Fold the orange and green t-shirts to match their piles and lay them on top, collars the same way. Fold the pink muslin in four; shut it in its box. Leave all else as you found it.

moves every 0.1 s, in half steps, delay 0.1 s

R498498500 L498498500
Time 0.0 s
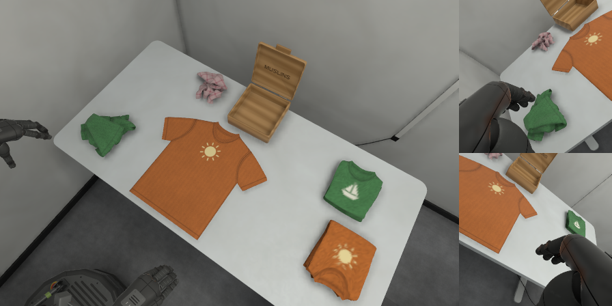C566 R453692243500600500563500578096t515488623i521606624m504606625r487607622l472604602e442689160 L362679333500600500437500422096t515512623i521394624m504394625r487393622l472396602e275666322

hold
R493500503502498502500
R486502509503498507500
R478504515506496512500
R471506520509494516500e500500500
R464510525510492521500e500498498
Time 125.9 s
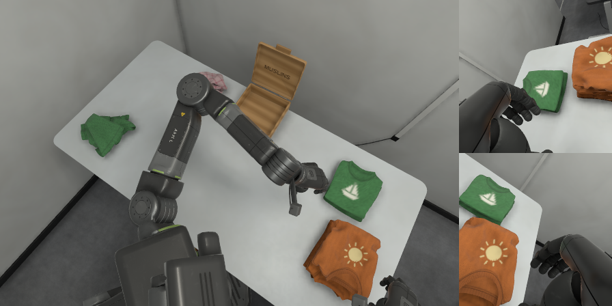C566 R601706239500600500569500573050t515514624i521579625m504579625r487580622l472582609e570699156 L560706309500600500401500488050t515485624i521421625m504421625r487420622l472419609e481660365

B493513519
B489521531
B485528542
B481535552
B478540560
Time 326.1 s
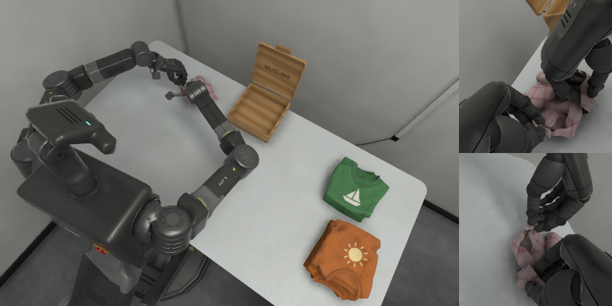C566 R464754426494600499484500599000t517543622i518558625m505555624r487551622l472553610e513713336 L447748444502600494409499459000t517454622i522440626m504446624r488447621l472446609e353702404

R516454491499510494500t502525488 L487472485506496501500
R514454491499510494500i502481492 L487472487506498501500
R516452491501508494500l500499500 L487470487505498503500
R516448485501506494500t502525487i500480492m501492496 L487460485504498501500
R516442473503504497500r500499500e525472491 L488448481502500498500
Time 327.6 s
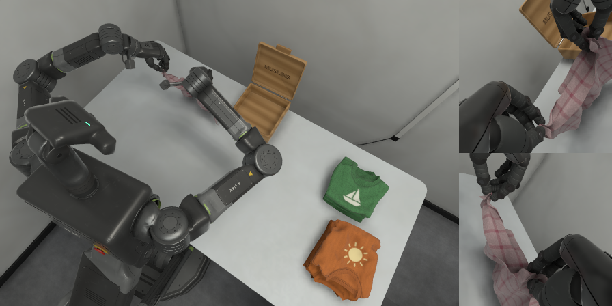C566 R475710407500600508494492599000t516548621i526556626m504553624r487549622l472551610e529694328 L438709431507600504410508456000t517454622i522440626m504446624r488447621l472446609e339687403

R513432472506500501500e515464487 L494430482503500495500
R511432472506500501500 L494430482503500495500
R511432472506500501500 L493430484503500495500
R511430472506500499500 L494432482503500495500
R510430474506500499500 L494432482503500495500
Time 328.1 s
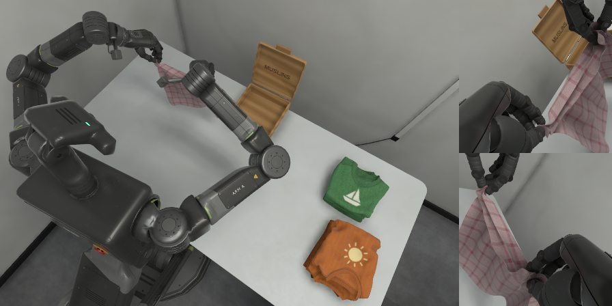C566 R478693401499599514494486599000t517548621i526555626m504553624r487549622l472551610e532686324 L436692428513599506411514457000t516454622i522441626m504446624r488447621l472446609e338680403

R511430472506500499500 L494430482503500495500
R511432472506500501500 L493430484501500494500
R513432472506500501500 L493432484503500495500t501490495i499511496m500503499
R511450478504500499500 L494450488503500497500t501487494i498513496
R507476487 L495474495t502484492i498515494m500504498
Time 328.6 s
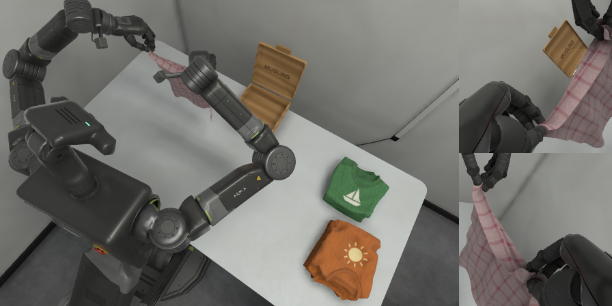C566 R480675395499598520493480598000t517548621i527556626m504553624r487549622l472551610e534678323 L435674423518598509412520457000t516453622i522439626m504446624r488447621l472446609e340674403

R505494495 Lt502481491i498517494m500505498
L495498503500500500500t502479488i498519492m500506497r500501500
Rt502521489 Lt503478488i498520492
Ll500501500
hold
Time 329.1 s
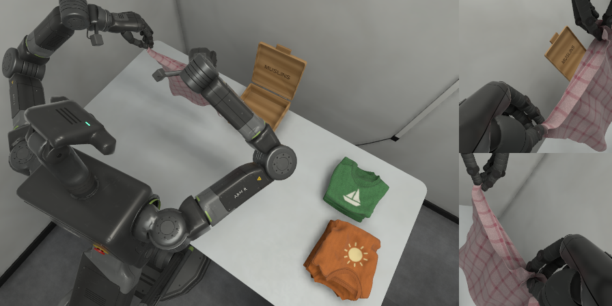C566 R480674394499598520493480598000t517548621i527556626m504554625r487549622l472551610e534678323 L435673423519598509412521458000t516451621i521438626m503447624r488448621l472446609e340674403

hold
hold
Rt502521488
hold
hold
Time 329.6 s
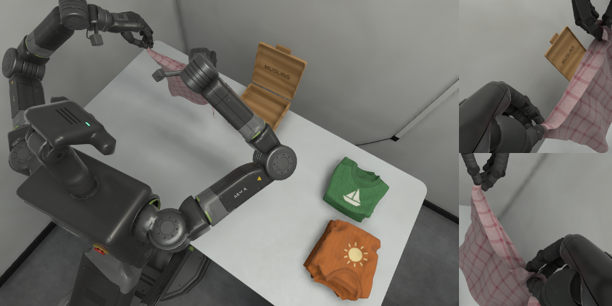C566 R480674394499598520493480598000t517549621i527557626m504554625r487549622l472551610e534678323 L435673423519598509412521458000t516451621i521438626m503447624r488448621l472447609e340674403

hold
hold
hold
hold
hold
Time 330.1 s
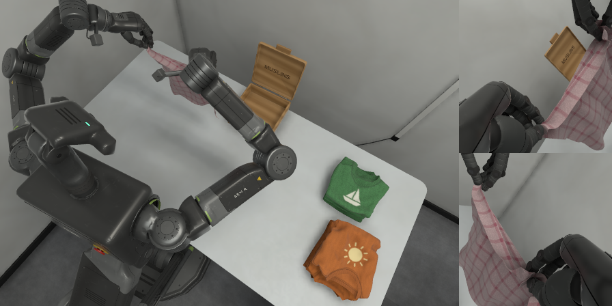C566 R480674394499598520493480598000t517549621i527557626m504554625r487549622l472551610e534678323 L435673423519598509412521458000t516451621i521438626m503447624r488448621l472447609e340674403

hold
hold
hold
hold
hold
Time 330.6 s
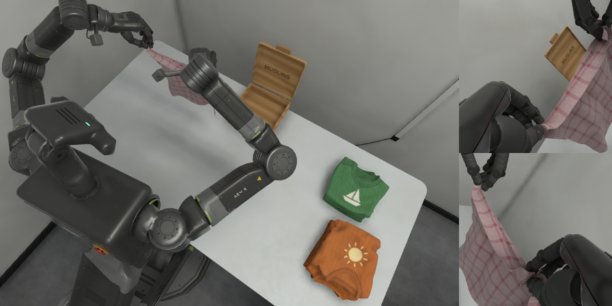C566 R480674394499598520493480598000t517549621i527557626m504554625r487549622l472551610e534678323 L435673423519598509412521458000t516451621i521438626m503447624r488448621l472447609e340674403

hold
hold
hold
hold
hold
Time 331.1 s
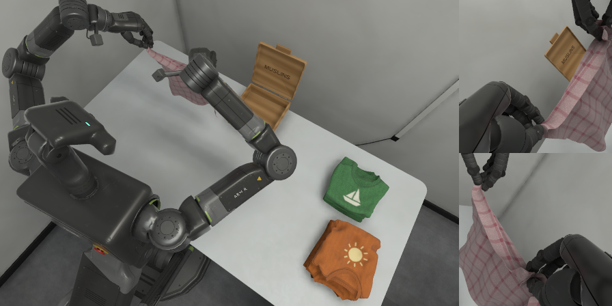C566 R480674394499598520493480598000t517549621i527557626m504554625r487549622l472551610e534678323 L435673423519598509412521458000t516451621i521438626m503447624r488448621l472447609e340674403

hold
hold
R506512518500496500500 L495512513500492500500e490504498
R508524539502492500500 L493524523502488498500e483506494
R507530549502492500500 L493530529502486498500e485510494
R507528549502490498500 L493530529502486498500e490516498
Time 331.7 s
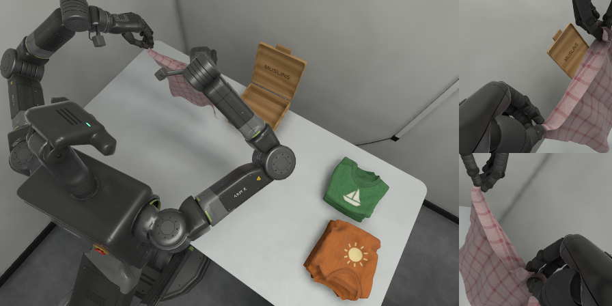C566 R481676399498598521490479597000t517549621i527557626m504554625r487549622l472551610e533681324 L435676426519598510414522454000t516451621i520439626m503447624r488448621l472447609e338675402

R505530548502490498500 L492532527502486498500e490518498
R505530548504490501500 L492532527502486498500
R505526548504490501500 L494528527502486498500
R505532548504490501500 L496534528502486498500m501505498
R508540545504494501500 L499540533503490497500
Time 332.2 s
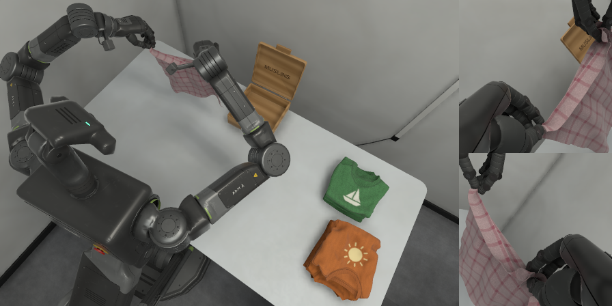C566 R481684412495597523481477595000t517549621i527556626m504554625r487549622l472551610e530686328 L434684433520597514421524444000t516451621i520439626m503447623r488448621l472447609e336679402

R509550541506498501500 L502548535503496497500
R510554539508500500500 L503552540505498497500
R508552537508500500500 L503552540505500495500
R508552537506502501500e494528501 L503554540505500495500
R507554534506502501500 L502552535505500495500
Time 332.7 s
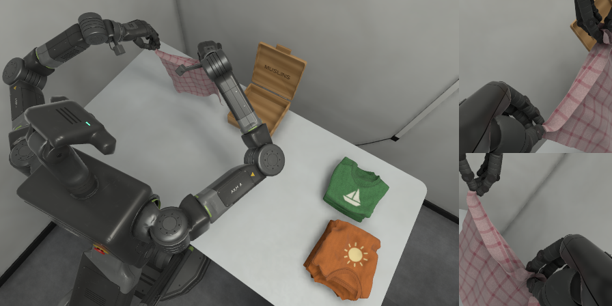C566 R483696423494596528479472594000t517549621i527556626m504554625r487549622l472551610e528694329 L435696443523596517423529443000t516451621i520439626m504447624r488448621l472447609e334686401

R501548513506500501500 L495546513
R492542488506500499500 L488540489503500497500
R487536475 L483536476
R486538472504500501500 L481536473503500497500
R487538475 L483538476
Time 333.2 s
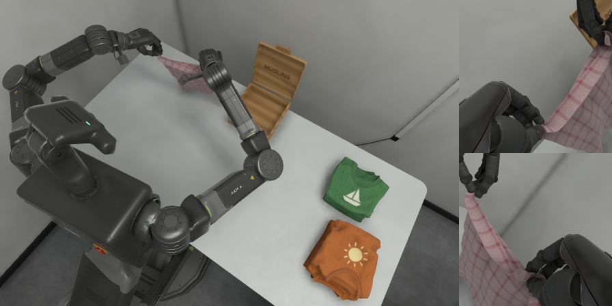C566 R481707424493595532480468592000t517549621i527556626m504554625r487549622l472551610e529702325 L433707443526595519424532443000t516451621i520439626m504447624r488448621l472447609e328691398

R487538475502500500500 L483540476502500498500
R483540467502500500500 L480542469
R478544460502500500500 L476544460502498498500e461506475
R477544456502500500500 L473546455
R475546455502500500500 L473546455500500498500
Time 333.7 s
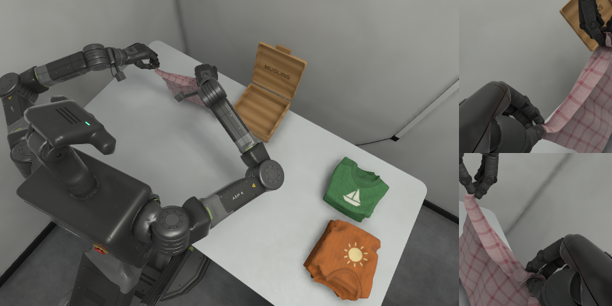C566 R476718416493594534480466592000t517549621i527556626m504554625r487549622l472551610e531710318 L428717435528594522425535444000t516451621i520439626m504447624r488448621l472447609e319694392

R477546456502500500500 L475546457
R477546456502500500500 L473546457
R477544456 L473546457502500500500
R477542458502500500500 L475546457502500498500
R477544456e498528471 L475546457
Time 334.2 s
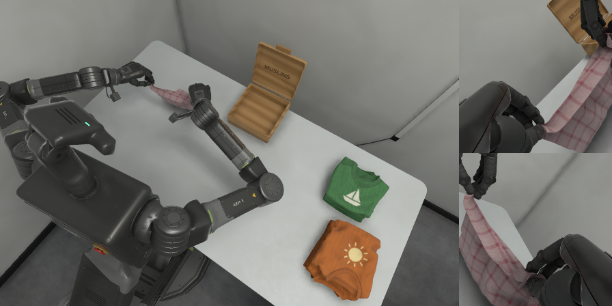C566 R470730405492593535480464591000t517549621i527556626m504554625r487549622l472551610e530719311 L421729425529593522426537444000t516451621i520439626m504447624r488448621l472447609e311696384

R475544457e498526471 L475544457
R477540458 L475540457
R476536460 L475538457
R478534460498500500500 L476536460500500502500
R478534460 L476536460497500503500
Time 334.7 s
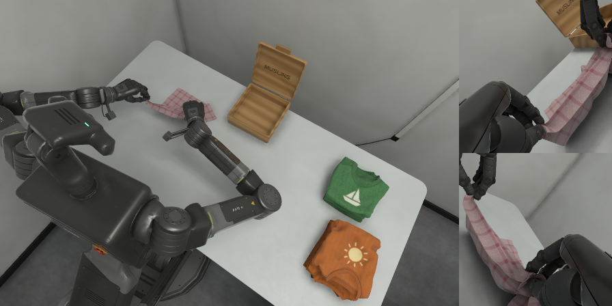C566 R463741395492593536480463591000t517549621i527556626m504554625r487549622l472551610e529727304 L415741414529593523426537444000t516451621i520439626m504447624r488448621l472447609e304696377

R478534460498500500500 L476534460t503482490i500518493
R476534460496500499500 L476534460t503480489i500519493
R476534460 L476534460500500502500t503479488i499520492
R476532462498500500500 L476532462497500503500
R479528465494500499500 L479526466497500505500t501485492i498516494m500503498
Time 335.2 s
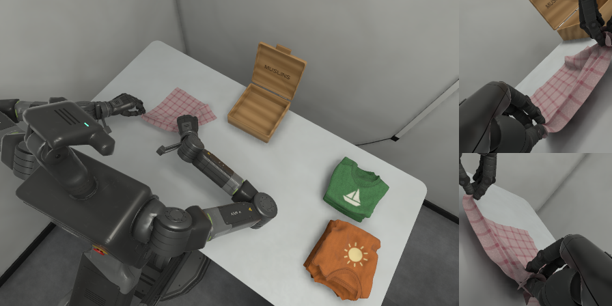C566 R457750385493594534480465592000t517549621i527556626m504554625r487549622l472551610e526733298 L408750404528594521425535443000t516451621i521439626m504447624r488448621l472447609e300694372

R482520469492500498500e494508501 L482520469496500507500t501490495i500513495m500502499
R486516472490500498500 L484516472494500509500t502487494i500515495
R485516474490500498500 L485516474494500509500t502484492i499517494m501503499
R483516474490500498500 L485516474494500507500t501487494i499515495m501503499
R485516474490500498500 L485516474494500507500t502484492i499517494m501504498
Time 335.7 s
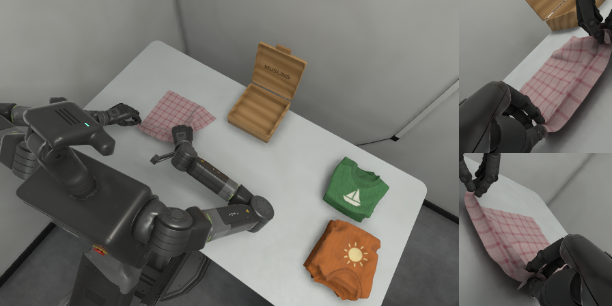C566 R452756377494596527479473594000t517549621i527556626m504554625r487549622l472551610e524736298 L404756397522596517423528442000t516452621i521439626m504447624r488448621l472447609e299693370

R491508484 L489508483497500505500t502481490i499518493m500504498
Lt502478488i498520492m500505497
hold
hold
Rt502518490i493482492m500493496l500501500
R502496498t500507496i494489495m500497498r500504500l500504500
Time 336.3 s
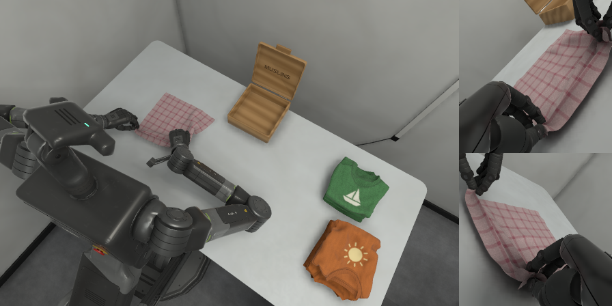C566 R450758374495597523479476595000t517549621i526556626m504554625r487549622l472551610e523737298 L402758394519597515423524442000t517451621i522439626m504448624r488448621l472447609e298693370

Rt499488502i496501498m500506500r500514501l499510500
R502496498t500488504i498499499m501503501r500507500l500508500
R502494498t500481504i498505499m501509501r500510500l500509500
Rt500490502i499503500m500505501r500503499 Lt502481490i498518493
R500494498t500490500i500508500m500508500r500508500l501507500 Lt501489494i498514495m500502499
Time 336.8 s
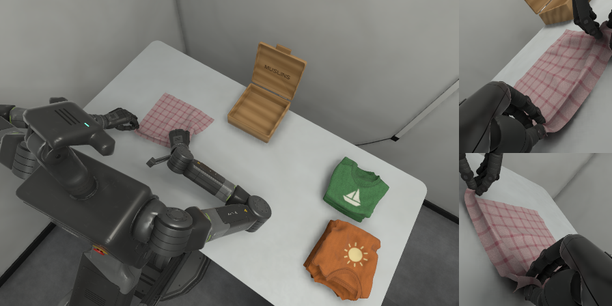C566 R450757374495597523479476595011t515534625i521560625m504561626r487560622l472561610e523737299 L402758394519597515423524441000t517451621i522440626m504448623r488448621l472447609e298693370

R500494498t500499500i500501500m500501500r500502500l500502500 Lt500494498i498511497m500501500
R500488500t500495500i500506500m500505500r500506500l500507500
R502482500t500498500i500502500m500501500r500502500l500503500
R502480498t500493500i500508500m500507500r500508500l500508500 Lt500492497r500501500l500501500
R503480497t500494500m500506500l500506500 Li499512496
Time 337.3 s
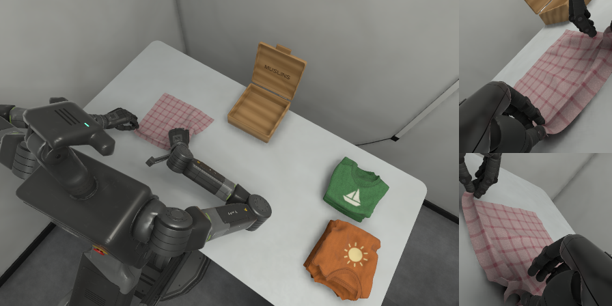C566 R450754374495597523479476595024t515527624i521567625m504566626r487567622l473569610e523736300 L402757394519597515423524442000t516452622i521440626m504447624r488448621l472447609e298693370

R510472492496502499500
R521462488492504498500 Lr500501500
R528458486492504498500
R528460484490504498500
R528458484490504498500
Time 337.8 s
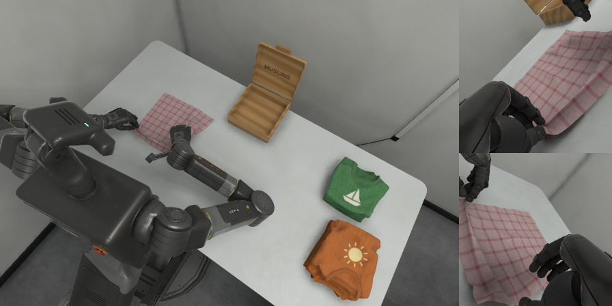C566 R455746372496598519481481596035t515522625i521572625m504572626r487572622l473575610e526731303 L402757394519597515423524442000t516452622i521440626m504447624r488450621l472447609e298693370

R526460485490504498500e520466513
R519474490e514476509
Re505490503
hold
R500498498
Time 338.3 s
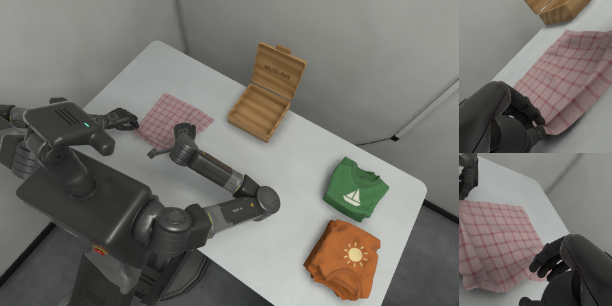C566 R459740369498599514483486598036t515522625i521572625m504572626r487572622l473575610e529726304 L402758394519597515423524442000t516452622i521440626m504447624r488450621l472447609e298693370

hold
Lt501494497i500511496r500499500
Lt500501499i500507497m500498500r500496500l500496500
Lt499510502i500503499m500495501r500492500l500495500
Lt499512502i499501499m500494501r500492500l501494500
Lt499511502l500494500
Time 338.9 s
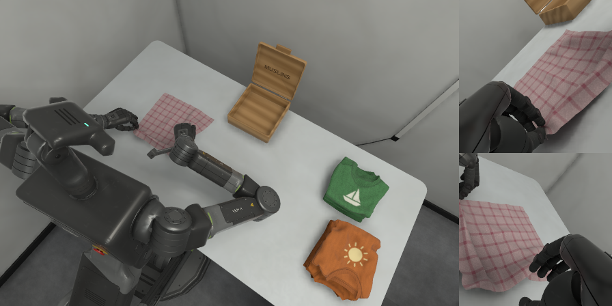C566 R459740369498599514483486598036t515522625i521572625m504572626r487572622l473575610e529726304 L402757394519597515423524442002t515460623i521443625m504443625r488443621l472443609e298693370

Lt500506501
Rt500501500i500499500m500499500r500499500l500499500 Lt500506500i500495500m500496500r500495500l500494500
L500496498t500504500m500496500r500495500l500495500
hold
hold
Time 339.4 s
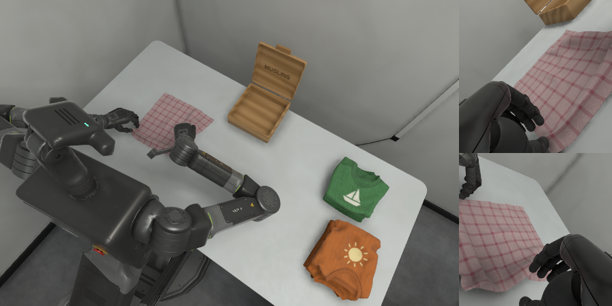C566 R459740369498599514483486598034t515522625i521571625m504572626r487572622l473574610e529726304 L402757394519597515423524442017t515469624i521437625m504438625r488437621l472435609e298692370

Lt500503500i500497500m500497500r500497500l500497500
L502496498498502502500
L502496498497502503500t500505500i500495500m500495500r500495500l500495500
L502496500497502503500
L500492502497500505500t500503500i500497500m500497500l500497500
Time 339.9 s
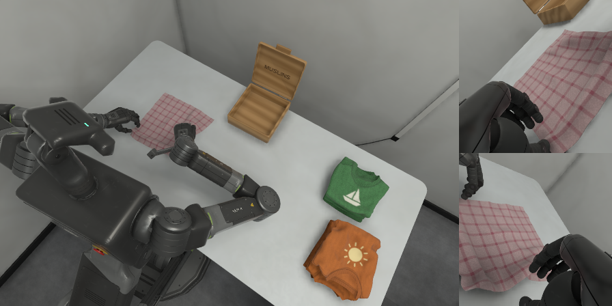C566 R459740369498599514483486598034t515522625i521571625m504571626r487572622l473574610e529726304 L402757394518598513422522442026t515474624i521433625m504433625r487432621l472430609e298692370

L497486503494498507500
Ri500499500m500499500 L497480505494496507500t500502500i500499500m500498500r500499500l500498500
L494480507494496507500i500499500l500499500
L494480507494496509500t500502500i500498500r500498500l500498500
L494480507494498509500i500499500r500499500l500499500
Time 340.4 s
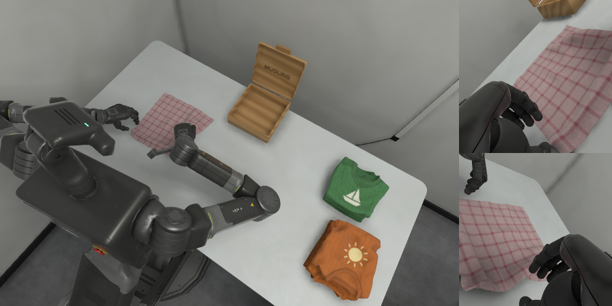C566 R459740369498599514483486598033t515522625i521570625m504571626r487572622l473574610e529726304 L400753396511599508422514439031t515476624i521430625m504430625r487430621l472428609e299691371

R500500508498506500500t500501500r500499500l500499500 L504482511494496507500
R499504522495518503500 L515484522495492503500
R498508534495528505500t500503500i500499500m500498500r500499500l500498500 L526486531493488503500t500499500i500501500r500501500l500501500
R500510537493532505500t500501500m500499500 L528488537493488503500
R500510537493532505500t500501500r500499500 L529488535494488501500t501498500m500501500
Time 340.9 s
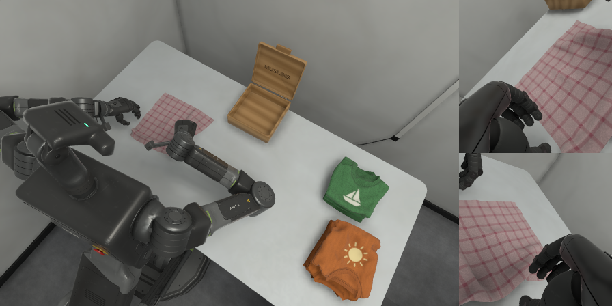C566 R459742375497599510500490599030t515524625i521570625m504569626r487571622l473572610e523729311 L404750402507600503426507433031t515476624i521431625m504430625r487430621l472428609e304696377

R498508536493530505500 L527486535494488501500t501493499i500502500m500502500e534516532
R498506534495530505500m500499500r500499500 L527486533494488501500t500499500i500501500m500501500l500501500e534512532
R498506534495530505500 L527484533496488501500
R498508534493530505500t500501500i500499500r500499500l500499500 L527486533493486503500r500501500
R500508535493530505500 L527486533493486503500
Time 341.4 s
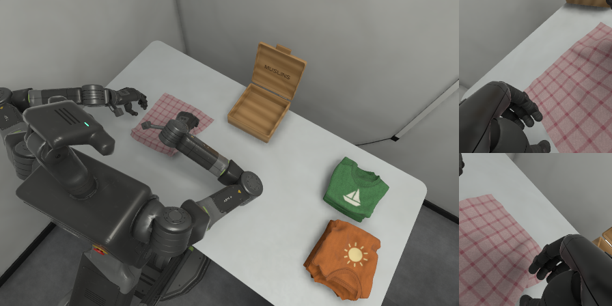C566 R458744385495600504528497596029t515524625i521569625m504568626r487569622l473572610e514731320 L411747411506600497434502425028t515474624i521432625m504431625r487430621l472429609e313700385

R500506527495524503500 L523488526496490501500
R499502512498512502500
hold
hold
L500498498
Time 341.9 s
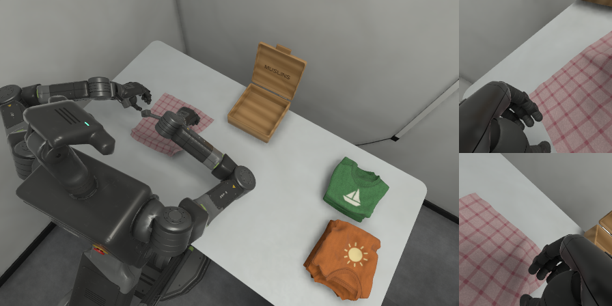C566 R458745389493600502538500592028t515525625i521568625m504568626r487569622l473571610e510732324 L414745414506600496438500422028t515475624i521432625m504431625r488431621l472429609e317702388

hold
hold
L502498498
hold
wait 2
L502518498500498500500m500501500
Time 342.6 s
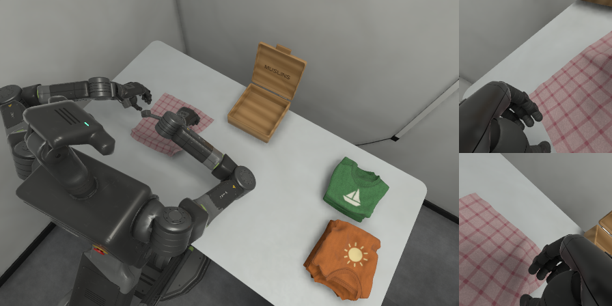C566 R458745389493600502538500592028t515525625i521568625m504568626r487569622l473571610e510732324 L414745414506600496438500422028t515475624i521432625m504431625r488431621l472429609e317702388

L503538497500494500500r500501500l500501500
L503548497500494500500t500496500i500502500
L503548497500494500500t500499500i500501500
L503548495500494500500t500497500i500502500m500502500
L503542495502494500500t500501500i501500500m500501500
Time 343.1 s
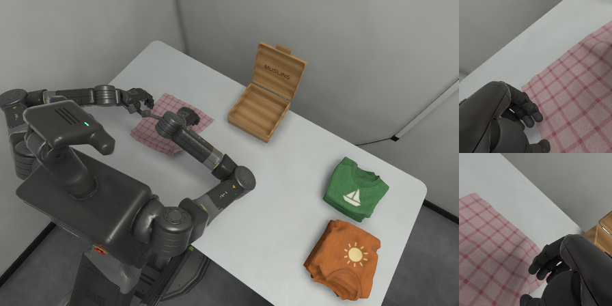C566 R458745389493600502538500592028t515525625i521568625m504568626r487569622l473571610e510732324 L414757414506600495442500419025t515473624i521433625m504432625r488432621l472430609e318707387

L503526497502496500500
Li500499500
hold
L500498498
hold
L500500498
L500502498
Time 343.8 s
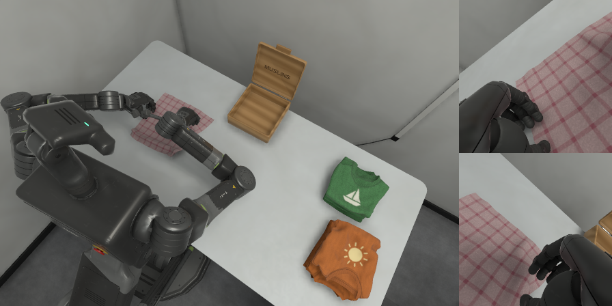C566 R458745389493600502538500592028t515525625i521568625m504568626r487569622l473571610e510732324 L415761414506600496443500418025t515473624i521433625m504433625r488432621l472430609e319709387

L500504498
L501504496
L503504497
L501506496m500499500
hold
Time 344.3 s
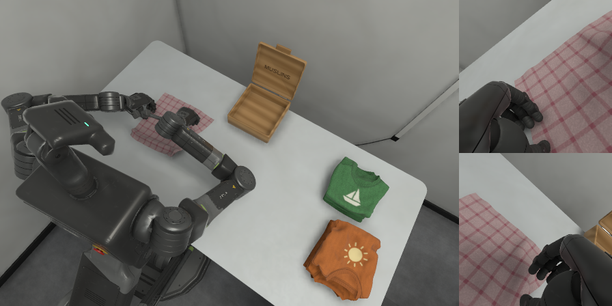C566 R458745389493600503538500592028t515525625i521568625m504568626r487569622l473571610e510732324 L415762414506600497443501418025t515473624i521433625m504434625r488432621l472430609e319710386

hold
Lm501498501
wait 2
Lr500504500l500504500
L500504498t501493498i500504499m500501500r500505500l500506500
Lt501485496i500507498m500503499
Lt502481495i500509498m500504499
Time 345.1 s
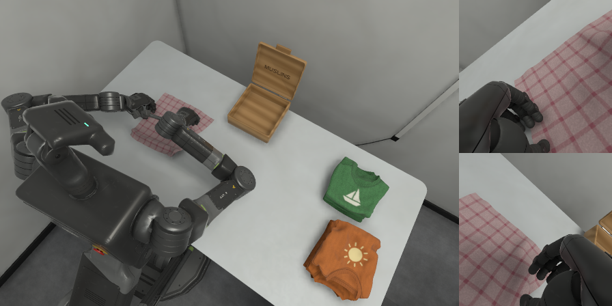C566 R458746389493600502538500592028t515525625i521568625m504568626r487569622l473571610e510732324 L415762414506600496443500418017t516467622i521436624m505435624r488436621l472435610e319710387

Lt502478492i499511497m500505499r500501500
L499502496i499509497m500505499r500502500l501502500
L499502496t501492497i500507498m500504500r500503500l501503500
L498502498t501496499i500506499r500504500l500503500
L500504498t500499500i500504499m500500501l500503500
